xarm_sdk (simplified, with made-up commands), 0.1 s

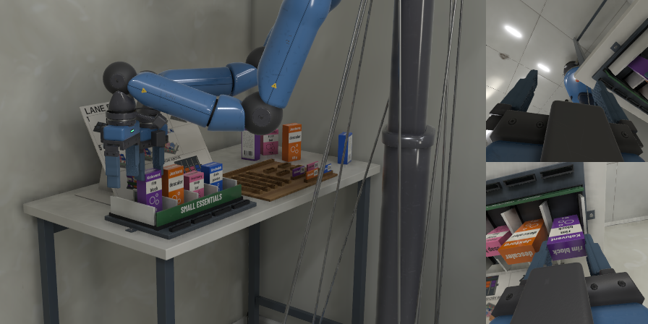R 513 128 130, 1 -1 -100, 40 92 -1, 55. L 495 328 175, 0 0 -100, 0 -100 0, 94. Base. Camera -195 1865 640, 25 -94 -25, -97 -26 0
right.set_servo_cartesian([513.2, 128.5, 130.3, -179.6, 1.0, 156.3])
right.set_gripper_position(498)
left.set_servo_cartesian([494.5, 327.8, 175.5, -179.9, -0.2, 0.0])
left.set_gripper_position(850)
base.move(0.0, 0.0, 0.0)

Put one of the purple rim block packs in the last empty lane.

right.set_servo_cartesian([512.9, 127.9, 112.4, -179.7, 1.1, 156.2])
right.set_gripper_position(418)
